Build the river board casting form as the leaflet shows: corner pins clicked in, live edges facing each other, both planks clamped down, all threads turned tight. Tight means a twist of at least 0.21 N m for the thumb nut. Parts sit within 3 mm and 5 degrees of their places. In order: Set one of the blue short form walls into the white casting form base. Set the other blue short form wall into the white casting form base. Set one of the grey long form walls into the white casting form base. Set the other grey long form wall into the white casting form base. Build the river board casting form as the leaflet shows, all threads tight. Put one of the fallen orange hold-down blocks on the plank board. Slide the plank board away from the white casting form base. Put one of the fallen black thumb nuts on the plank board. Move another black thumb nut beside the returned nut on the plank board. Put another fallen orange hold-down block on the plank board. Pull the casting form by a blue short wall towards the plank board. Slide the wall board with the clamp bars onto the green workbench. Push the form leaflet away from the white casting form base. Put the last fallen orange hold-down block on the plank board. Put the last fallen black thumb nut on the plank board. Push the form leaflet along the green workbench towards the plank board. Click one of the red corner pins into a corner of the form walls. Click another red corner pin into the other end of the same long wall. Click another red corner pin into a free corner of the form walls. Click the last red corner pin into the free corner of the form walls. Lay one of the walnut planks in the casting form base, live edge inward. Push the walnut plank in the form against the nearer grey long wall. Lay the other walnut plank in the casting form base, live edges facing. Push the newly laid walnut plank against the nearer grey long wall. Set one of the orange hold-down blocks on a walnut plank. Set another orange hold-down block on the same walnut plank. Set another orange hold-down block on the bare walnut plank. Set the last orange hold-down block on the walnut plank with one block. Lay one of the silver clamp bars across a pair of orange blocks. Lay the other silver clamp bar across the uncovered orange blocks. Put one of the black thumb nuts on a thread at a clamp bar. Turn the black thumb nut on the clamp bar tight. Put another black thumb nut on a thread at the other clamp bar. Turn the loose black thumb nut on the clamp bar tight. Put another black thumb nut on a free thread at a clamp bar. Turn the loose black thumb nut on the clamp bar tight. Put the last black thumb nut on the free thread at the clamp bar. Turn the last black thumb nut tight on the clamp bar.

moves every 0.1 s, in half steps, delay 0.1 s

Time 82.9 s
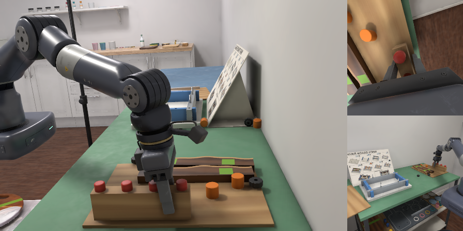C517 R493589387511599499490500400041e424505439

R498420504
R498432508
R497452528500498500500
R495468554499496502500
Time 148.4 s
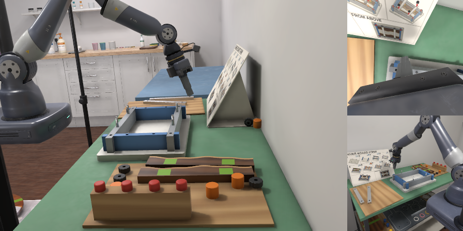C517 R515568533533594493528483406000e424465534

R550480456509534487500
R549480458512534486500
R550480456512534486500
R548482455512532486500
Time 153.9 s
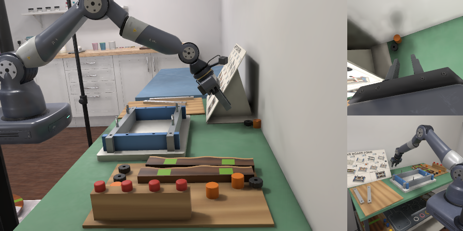C517 R547578513557582493487500401038e440485523

R565526493498494487500
R565526500498496487500
R563524501499496488500
R548518503500496491500
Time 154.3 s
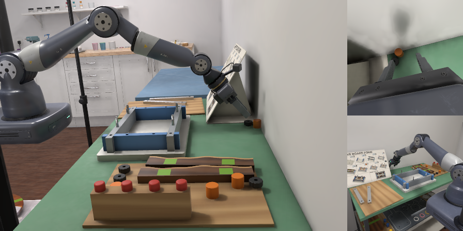C517 R562584510564576495492500400060e447500521

R530512502499498493500
R512504502
R504502502499500497500
hold
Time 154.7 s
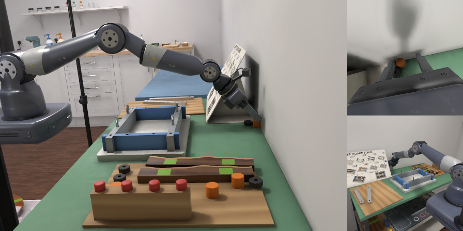C517 R570587510568573496494500400060e451511521

hold
hold
R500504509
R503512515
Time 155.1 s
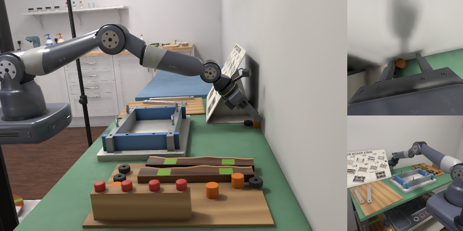C517 R570587510568573496494500400060e451512521

R502518514
R498522508
R496520503
R496514503
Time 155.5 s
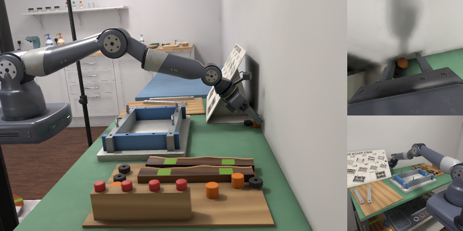C517 R571591512568573496494500400060e451516522

R496508503
R496506503
hold
R497498501
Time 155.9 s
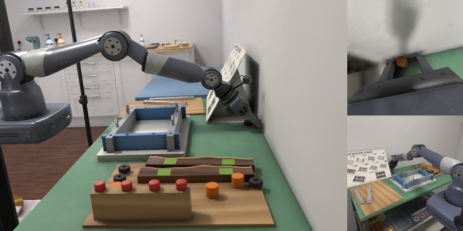C517 R571594512568573496494500400060e452517522

hold
hold
R496498503500500500460
R496498503500500500460
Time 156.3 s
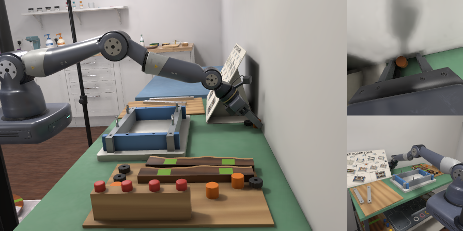C517 R571594512568573496494500400060e452517522

R496498503500500500460
R496500503500500500460
R497500501500500500461
hold
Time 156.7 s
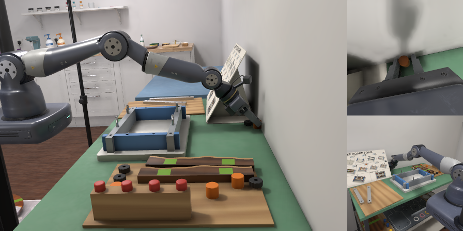C517 R571593512568573496494500400034e452518522

hold
hold
R495496502
R494486499
R490474493
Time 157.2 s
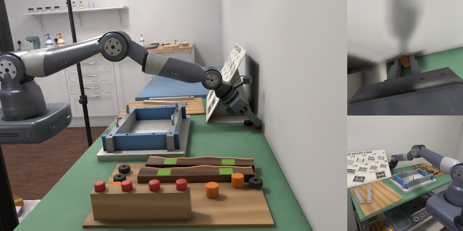C517 R571593512568573496494500400026e452517522

R481466481500504500500
R473462466501510503500
R462464442502518505500
R453468421501524507500
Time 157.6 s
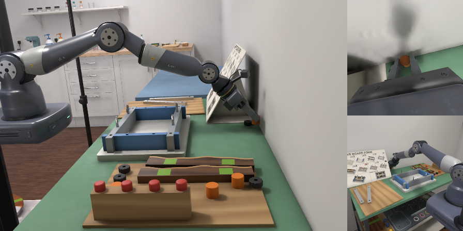C517 R568587508568573494491500400026e450509520

R447470411501528507500
R444472408501530507500
R444476408501530507500
R441478406501532507500
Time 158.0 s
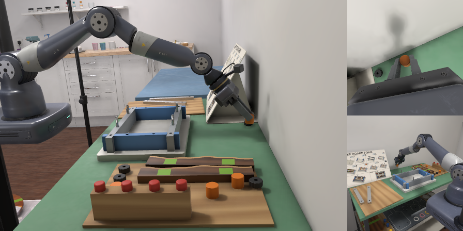C517 R557580489561577482471501404026e445497514

R440484408502534505500
R438490407502534505500
R436496410500534504500
R434498409498534504500
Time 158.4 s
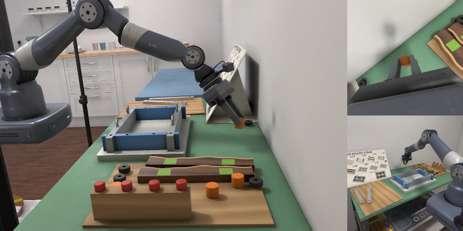C517 R544577468552580469448500414026e441490507

R433498409499534502500
R436498410499534502500
R433498409497536501500
R434500409496536498500
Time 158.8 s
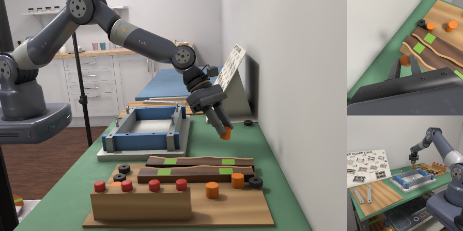C517 R531577447541581457428499430026e437487500

R435498412495534497500
R434500409495534497500
R438500416493530496500
R440504421493528496500
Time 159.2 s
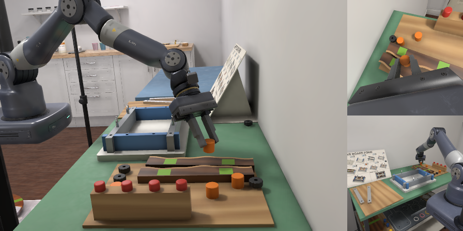C517 R516577427529579445412499452026e433487493

R443512432493524496500
R450518445493516496500
R458528460493510496500
R458536467494508499500
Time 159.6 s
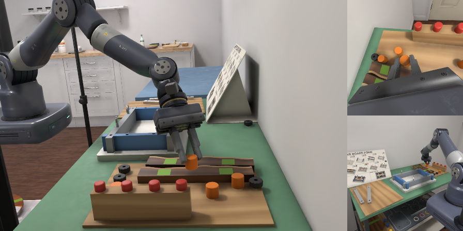C517 R505579411521575437405499468026e431488486

R467534476496504500500
R476522485
R487510495498500499500
hold
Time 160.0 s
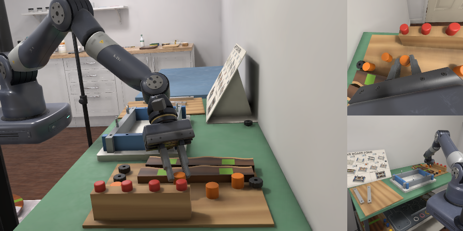C517 R498586405519573434404499471026e430491482

R497500501
hold
hold
hold
R498504504
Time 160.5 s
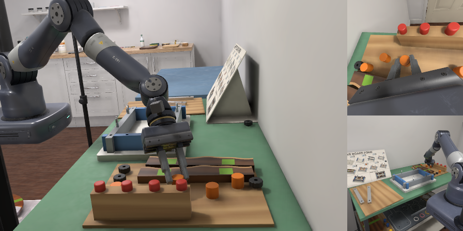C517 R497587405519573434404499471026e430491482

R498510504
R498516504
R499518502
R499514502
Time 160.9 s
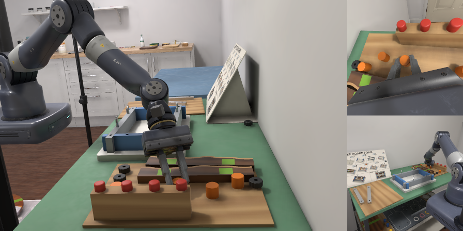C517 R497589405519573434404499471026e431493482

R496506503
R496502503
hold
hold
hold
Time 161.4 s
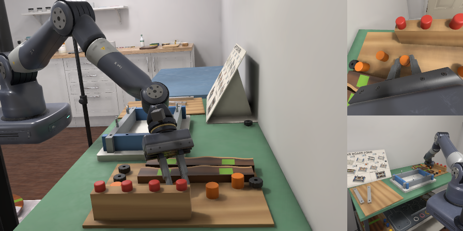C517 R498591405519573434404499471026e431494481

R496500503500500500514
hold
hold
hold
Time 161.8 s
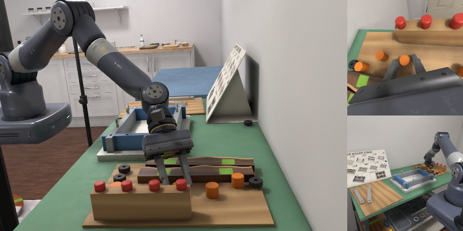C517 R497592405519573434404499471040e431494481

R497490505
R496478507
R498462512
R500452518500498500500
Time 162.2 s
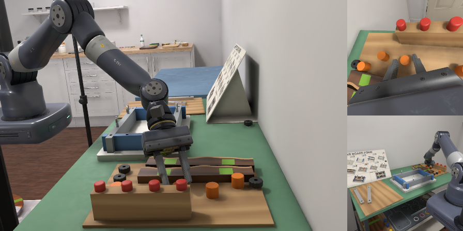C517 R497589405519573434404499471040e431493482

R510454528504492502500
R526466541506482505500
R541480555507474508500
R551490563510468507500
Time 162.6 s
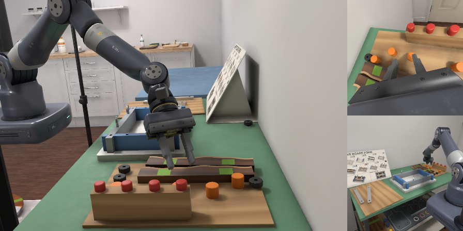C517 R501580412523575438407497462040e429486486

R556494565510464507500
R554496564508462506500
R555498567507462504500
R554496564507462504500
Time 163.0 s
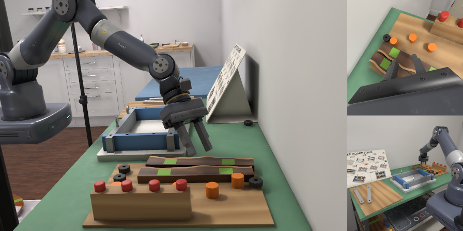C517 R514579426534580451421496438040e431485490

R554496564505462503500
R557496568504460500500
R554496569503460499500
R553496568503460499500
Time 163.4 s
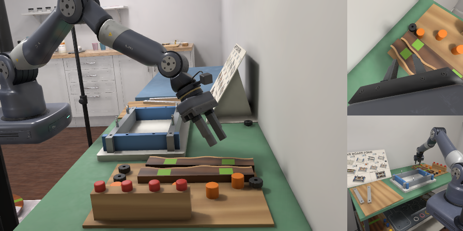C517 R526579440545583466442498419040e433486493

R549498571503462499500
R545500573504462497500
R541504578502460496500
R536506578501460498500
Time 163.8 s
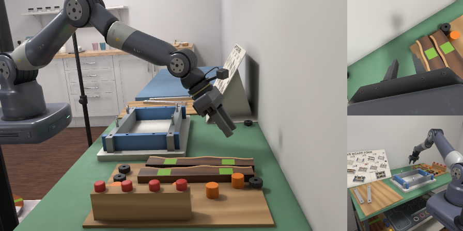C517 R538579455553583482468500405040e436489496

R534508581501460498500
R532508582502462496500
R527510582503462495500
R528510585503462495500
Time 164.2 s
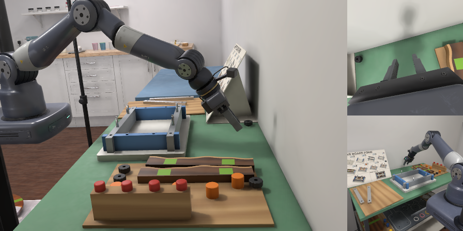C517 R545581473558582500497502400040e439492499

R527510582501462494500
R527510582500462491500
R527510582502464488500
R527510586502464488500
